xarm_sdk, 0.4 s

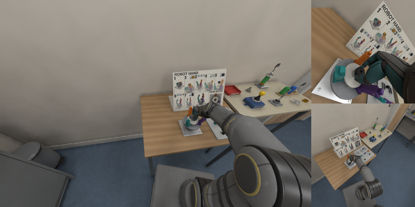R 447 -6 108, 0 0 -100, 100 10 0, 12, tips 12 21 104, 13 54 106, 6 38 53. Base. Head 9 46. Camera 18 171 635, 69 11 -72, 15 -99 0
arm.set_servo_cartesian([446.9, -5.5, 108.1, -179.9, -0.2, 95.6])
arm.set_gripper_position(131)
arm.move_thumb(12.2, 20.7, 104.1)
arm.move_index(13.1, 53.8, 105.6)
arm.move_middle(5.7, 37.7, 52.9)
base.move(0.0, 0.0, 0.0)
head.move(8.9, 45.7)

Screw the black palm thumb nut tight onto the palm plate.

arm.set_servo_cartesian([442.6, -5.7, 110.0, -179.7, 0.0, 95.8])
arm.set_gripper_position(132)
arm.move_thumb(12.1, 19.5, 104.1)
arm.move_index(13.1, 54.9, 105.6)
arm.move_middle(5.7, 37.2, 53.6)
